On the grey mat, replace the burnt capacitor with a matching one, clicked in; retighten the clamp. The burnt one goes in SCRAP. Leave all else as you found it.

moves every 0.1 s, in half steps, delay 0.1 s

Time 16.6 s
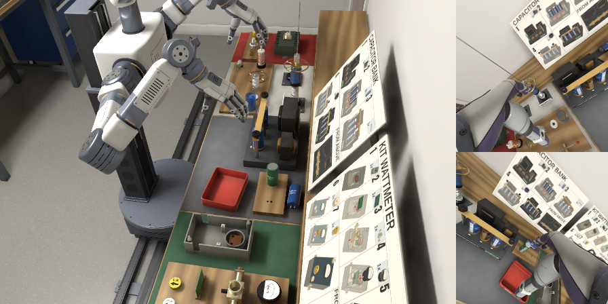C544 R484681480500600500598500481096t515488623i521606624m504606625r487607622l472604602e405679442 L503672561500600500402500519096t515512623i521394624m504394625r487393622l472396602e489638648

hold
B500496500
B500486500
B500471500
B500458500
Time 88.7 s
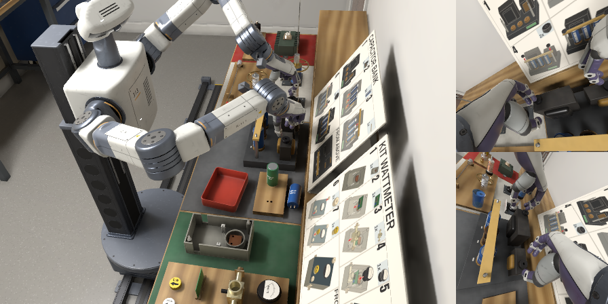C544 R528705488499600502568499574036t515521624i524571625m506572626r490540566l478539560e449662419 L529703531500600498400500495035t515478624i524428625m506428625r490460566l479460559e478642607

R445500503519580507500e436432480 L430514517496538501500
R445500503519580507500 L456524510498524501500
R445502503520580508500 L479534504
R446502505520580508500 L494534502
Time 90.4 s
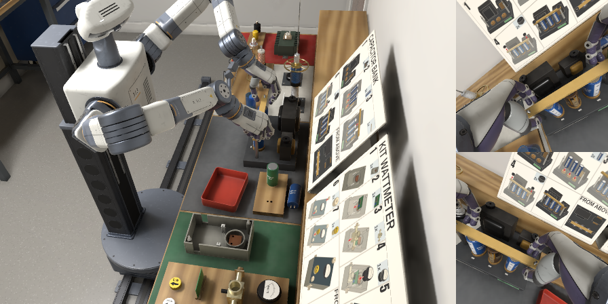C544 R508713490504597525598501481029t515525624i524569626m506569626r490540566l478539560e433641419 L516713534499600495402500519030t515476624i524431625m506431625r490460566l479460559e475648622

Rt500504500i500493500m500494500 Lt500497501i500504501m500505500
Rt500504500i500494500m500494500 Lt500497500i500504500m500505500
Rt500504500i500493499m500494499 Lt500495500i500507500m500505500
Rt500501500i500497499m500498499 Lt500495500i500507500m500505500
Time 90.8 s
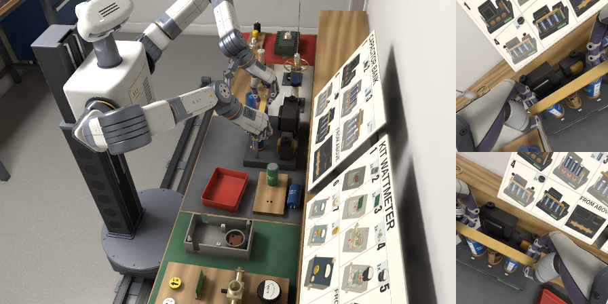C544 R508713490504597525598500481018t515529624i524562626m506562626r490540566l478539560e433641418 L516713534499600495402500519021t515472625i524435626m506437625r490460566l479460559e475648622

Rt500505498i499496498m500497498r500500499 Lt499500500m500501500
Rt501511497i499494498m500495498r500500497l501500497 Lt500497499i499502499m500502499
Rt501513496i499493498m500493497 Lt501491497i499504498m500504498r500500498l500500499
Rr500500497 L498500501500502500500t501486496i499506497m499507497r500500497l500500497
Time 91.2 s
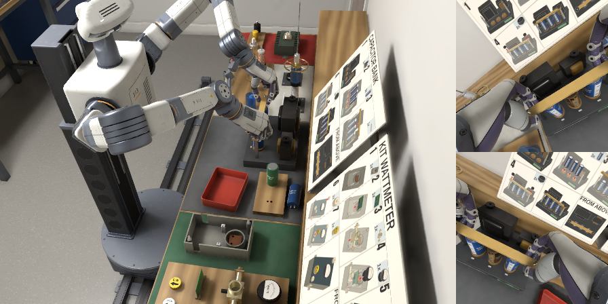C544 R508713490504597525598501481016t515530624i524561625m506561625r490540565l479539559e434641419 L516713534499600495402500519018t515472625i524439626m507439626r490460566l479460559e475647622

Ri498492497r500500497l501500498 Lt501486496i499507498
Rl500500498 Lr500500497
R500500500i498492498r500500497l500500498 Lm500507497r500500497l501499498
Ri499492498r500500497l500500498 Ll501499498
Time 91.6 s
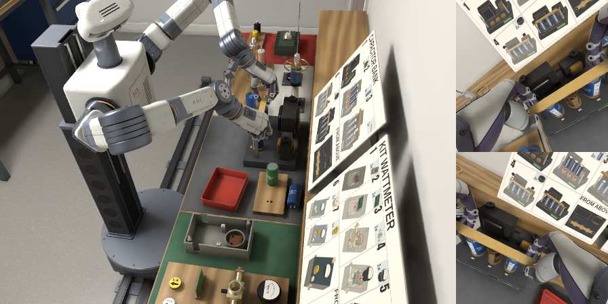C544 R508713490504597525598501481015t515530624i524561625m507561625r491540561l479539555e434641419 L516713534499600495402500519015t515470624i524439626m506439626r490460562l479460556e475648622

Lr500500497l500499498
R500498500r499501498l500501498 L500498500
R500496500 L500496500r500499497l500500498
R498492501 L500490500
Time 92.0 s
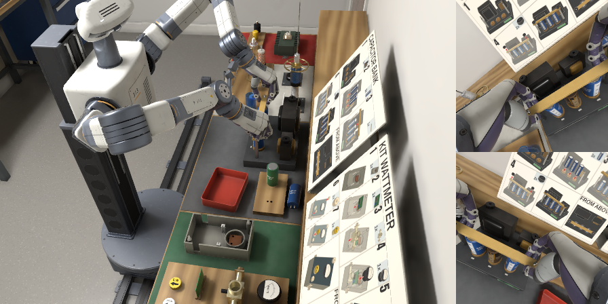C544 R508713490504597525598501481015t515530624i524561626m507561625r490540558l479540553e434641419 L516713534499600495402500519015t515470624i524439626m507439625r490460559l479459554e475648622

R498486501r500501499l500501498 L500486500r500499498l500499498
R498478501 L498480501
R503472501 L500474500r499499498l500499498
R521474503500496500500r500501499e504492509 L515474505500494500500
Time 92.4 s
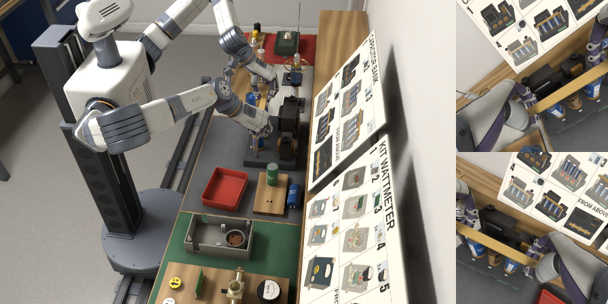C544 R508710490504597525598501481015t515530624i524561626m507561625r490541557l478541551e433640418 L516709534499600495402500519015t515470624i524439626m507439625r490459557l478458552e474647622

R549480506500490500500e523500516 L534482509500490500500
R587492512500482500500e548516526 L560490515500482500500
R614500516500478500500e565532534 L576500522500478500500
R604508516500480500500 L570508519500480500500
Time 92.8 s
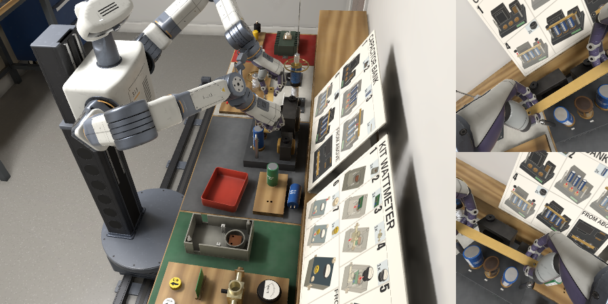C544 R520706492502597525599501489015t515530624i524560626m507561625r490542556l478541551e437641421 L524706536500600495401500511015t515470624i524439626m507439625r490458556l478458551e475646621

R574514511499486498500 L550516515500486500500e510506486
R538518506501492497500 L526518507500492500500
R513518501 L508518502
R500512500 L500512500
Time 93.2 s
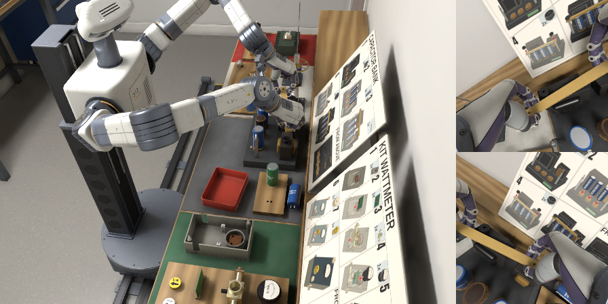C544 R533709494500597525600501498015t515530624i524560626m507561625r490542556l478541551e447647427 L533709539499600495400499502015t515470624i524439626m507439625r490458556l478458551e477647619

L499506498
R500502500
hold
hold
hold
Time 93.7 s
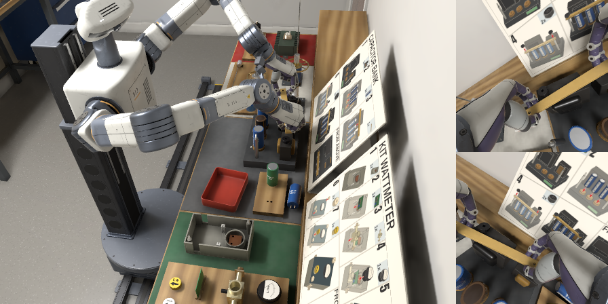C544 R533710494500597526600500498015t515530624i524560626m507561625r490542556l478541551e448648427 L533710539500600495400500502015t515470624i524440626m507439625r490458556l478458551e477648619

L500500500
R500502500
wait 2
Rt501507498i499496499m500497499 Lt500493499i499504499m500504499r500499500
Rt500501500i500499500m500499500 Lt500499500i500501500m500501500r500499500
Rt500498500i500502500m500502500 Lt500502500i500498500m500498500r500501500
Rt500496500i500504500m500504500 Lt500504500i500496500m500496500r500501500
Rt500491500i500512500m500511500r500499502l500499501 Lt500508499i500488499m500489499r500501502l500501501
Rt500483500i500519499m500518500r500500504l500499503 Lt500517500i500479499m500482500r500500504l500501503
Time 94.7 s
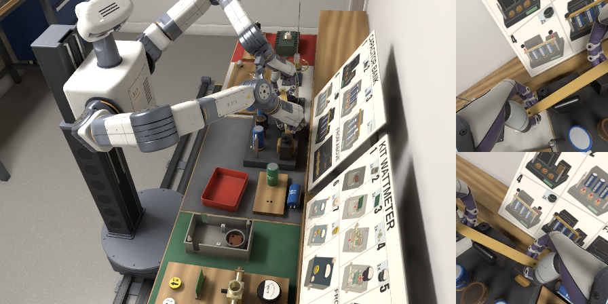C544 R533711494500597526600500498022t515527624i524563626m507564625r490542556l478541551e448648426 L533710539500600495400500502022t515473625i524437626m507437626r490459556l478458551e477648619

Rt500489500i500515499m500514500r500499503l501498506 Lt500512500i500485500m500486500r500499505l501502506
Ri500508500r500499506 Lt500507500r500501506l500501504
Ri500501500 Lr500500504
Rr500499504l500500503 Li500501500l500500502
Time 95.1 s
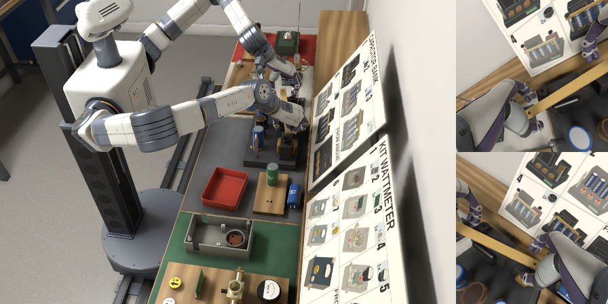C544 R533711494500597526600500498050t515514624i524580625m507579626r490541562l479539556e448648426 L533710539500600495400500502051t515486624i524420626m507421625r490459562l478460556e477648619

Rl500500502 Lr500500502
R500498500r500500502l500500502 L500498500r500500502
R500488500 L500490500l500500502
R500472500 L500474500r500501501
R491458511491502501500 L490464514500508500500r500501501
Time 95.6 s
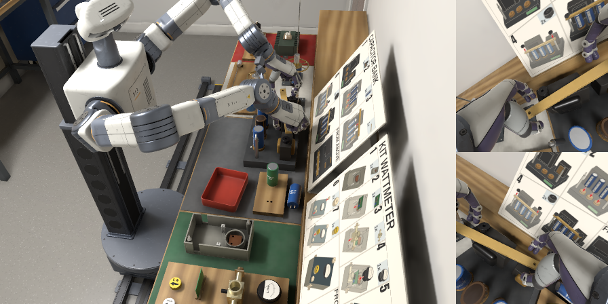C544 R533710494500597526600500498050t515514624i524579625m507579626r490540565l479539559e447648427 L533710539499600495400500502051t515486624i524420626m507421625r490459565l478460558e477648619

R472456530471506503500e498438559 L470464541502526499500l501501501
R451464556447510506500e504412608 L451468571502542499500
R435480576426516508500e519422645 L440468590502554499500
R428498583417518509500e538458659 L434468596503558498500
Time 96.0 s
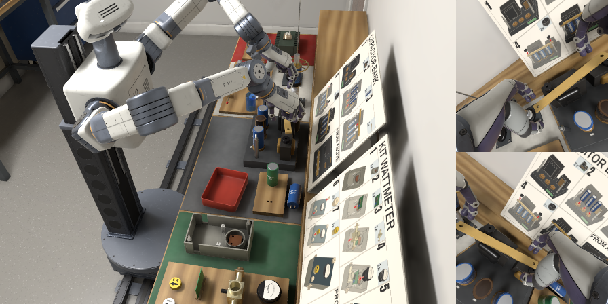C544 R528702498499600508600502495050t515514624i524579625m507579626r490540566l479539559e447638436 L528703545499600496401500517051t515486624i524420626m507421625r490460566l479461559e471649629

R430512579419518508500e539484668 L435470593504560499500
R444528561433514508500e539512639 L437470587504556499500
R463546539458508506500e544540581 L442472579504552499500
R482558517481504503500e546558522 L456478560503540501500
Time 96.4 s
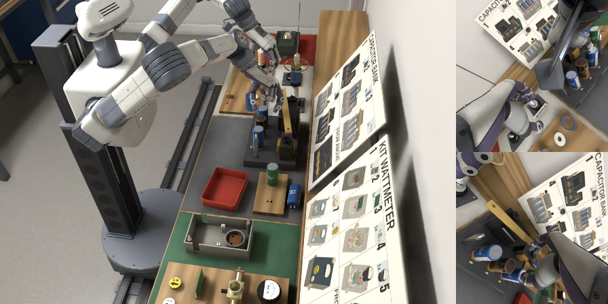C544 R514704511492590458598500482050t515514624i524579625m507579625r490540566l479539559e454633467 L515696564500600498416501554051t515486624i524420626m507421625r490460566l479461560e455660651

R496562501e543562496 L478488529
R501560497e536558489 L494496506501506502500
R502548499e530552487 L502500499
R501534502e521542488
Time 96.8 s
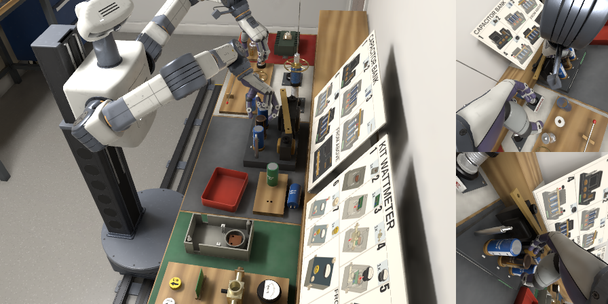C544 R512715513490586451598500480050t515514624i524579625m507579625r490540566l479539559e462644469 L509694572500600500427500568051t515486624i524420626m507421625r490460566l479461560e449665657

hold
R500506500
hold
hold
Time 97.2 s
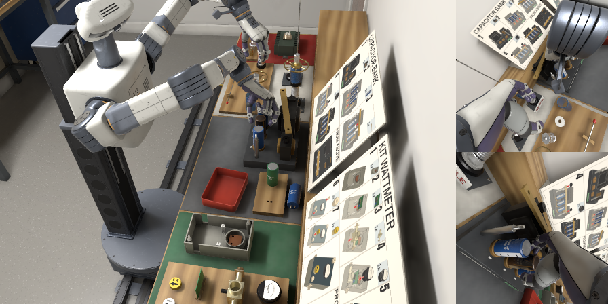C544 R512719513490586451598500480050t515514624i524579625m507579625r490540566l479539559e465650468 L509694572500600500427500568051t515486624i524420626m507421625r490460566l479461560e449665657

Rt500505500i500495500m500495500
hold
Rt500505500i500495500m500495500
Rt500504500i500495500m500495500
Rt500504500i500495500m500495500
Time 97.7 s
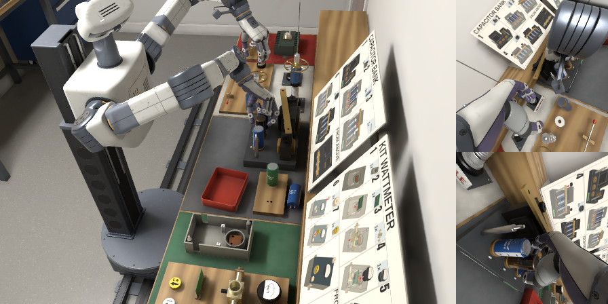C544 R512719513490586451598500481041t515519624i524574625m507575625r490540566l479539559e465650468 L509694572500600500427500568051t515486624i524420626m507421625r490460566l479461560e449665657

Ri500495500m500495500
Rt500504500i500495500m500494500
Rt500504500i500495500m500494500
Rt499500500i500499500m500499500
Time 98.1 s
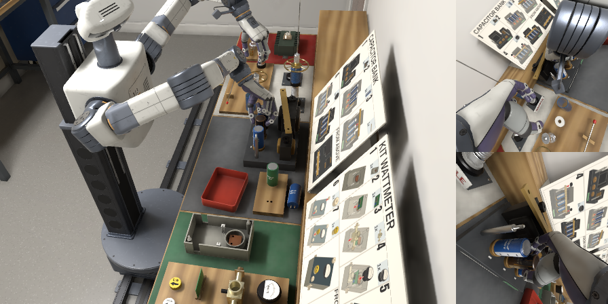C544 R512719513490586451598500481032t515522624i524569625m507569626r490540566l479539559e465650468 L509694572500600500427500568051t515486624i524420626m507421625r490460566l479461560e449665657

Rt500508498i499497499m499497498r500500499
Rt501516496i499493498m499493497r500500497l501500497
Rt502522494i498490497m499490496
R500498500r500500497
Rt501521494i498489497m500489496r500500497l501500498e502504496
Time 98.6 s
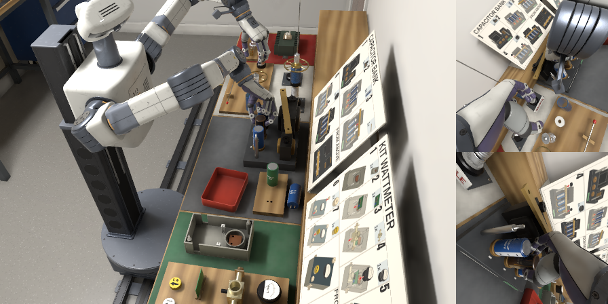C544 R512719513490586451598500481028t515524624i524567625m506567625r490540563l479539557e465650468 L509694572500600500427500568051t515486624i524420626m507421625r490460566l479461560e449665657

R500494500i499489497l500500498e504510492
Rr500500497l500500498
R500492500r500500497l500500498
R500490500
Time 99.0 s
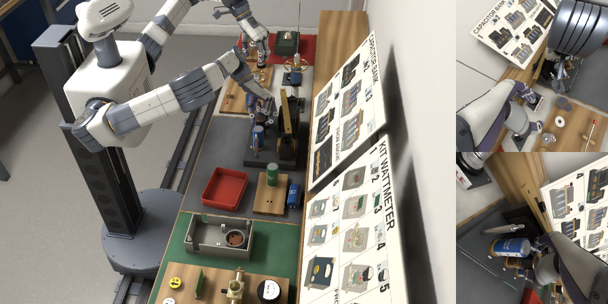C544 R512719513490586451598501481028t516524624i524567625m506567625r491540560l479539554e466651467 L510694572500600500427500568051t515486624i524420626m507421625r490460566l479461560e449665657

R500488500r500501498l500501498
R498486501
R498482501
R497472502r499501499l500501499
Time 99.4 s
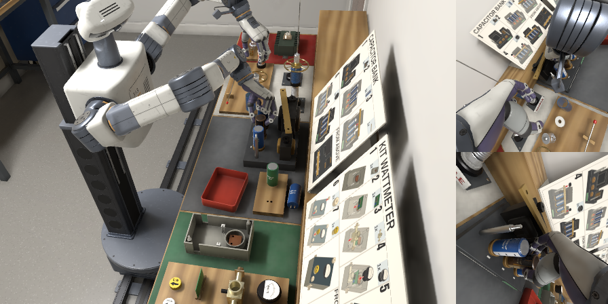C544 R512718513490586451598500481028t516524624i524567625m507567625r491541558l479540552e465651466 L510694572500600500427500568051t515486624i524420626m507421625r490460566l479461560e449665657

R492464503
R468458506
R442452510503500501500r500501499l500501499
R421452492514502496500
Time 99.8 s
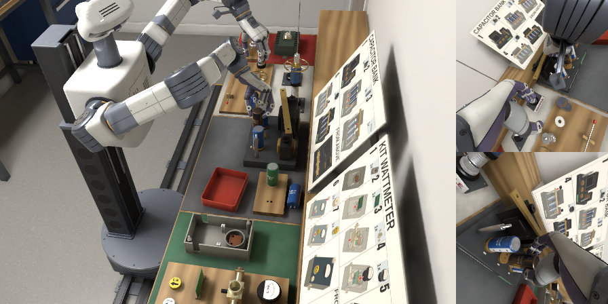C544 R508710514490586451598500481028t515524624i524567625m506567625r490541557l478541552e464648466 L510694572500600500427500568051t515486624i524420626m507421625r490460566l479461560e449665657

R416456464531504492500e460468402
R432470425549506487500e450500341
R452482398564508484500e433538300
R466492386570508483500e410566286 L501500497
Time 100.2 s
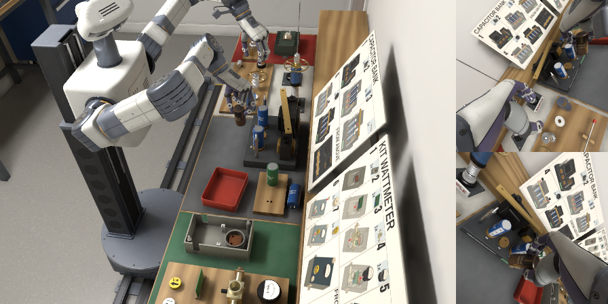C544 R494703506496596473598498478028t515524624i524567625m506567625r490542556l478542551e456643448 L509694573500600499427500568051t515486624i524420626m507421625r490460566l479461560e449665657

R469494387570508483500e380582299
R467494392567508482500
R467496395567508482500
R468500397564508484500
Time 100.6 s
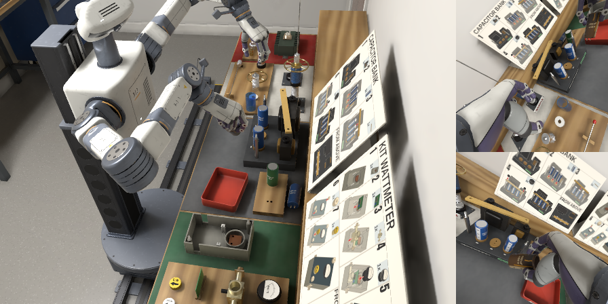C544 R488702486509597521596498472028t515524624i524567625m506567625r490542556l478542551e434658408 L509694572500600500427500568051t515486624i524420626m507421625r490460566l479461560e449665657

R470514396559508485500
R470528400551506486500
R473544415536504489500
R479554432522504493500
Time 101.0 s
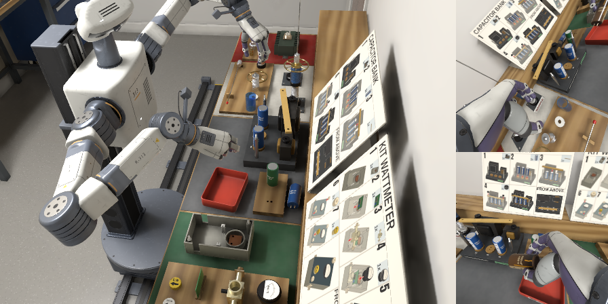C544 R482705467520581555594500467028t515524624i524567625m506567625r490542556l478542551e397680389 L509694572500600500427500568051t515486624i524420626m507421625r490460566l479461560e449665657

R485562448
R489564457
R491554465
R493538476
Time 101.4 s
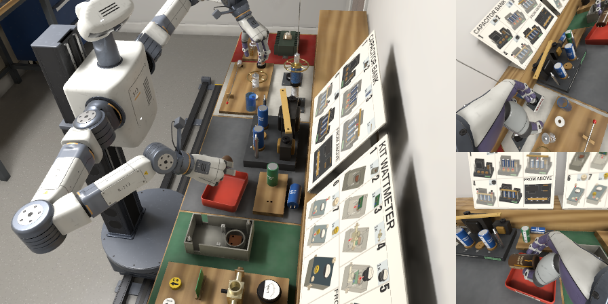C544 R479717457522577560594500466028t515524624i524567625m506567625r490542556l478542551e378687389 L509694572500600500427500568051t515486624i524420626m507421625r490460566l479461560e449665657

R497520488
R499506496
hold
hold
Rt503521495r500501500
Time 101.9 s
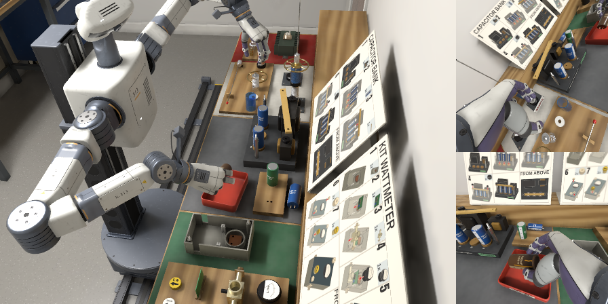C544 R479720454522577560594500466028t515524624i524567625m506567625r490542556l478542551e374688390 L509694572500600500427500568051t515486624i524420626m507421625r490460566l479461560e449665657

hold
hold
hold
hold
hold
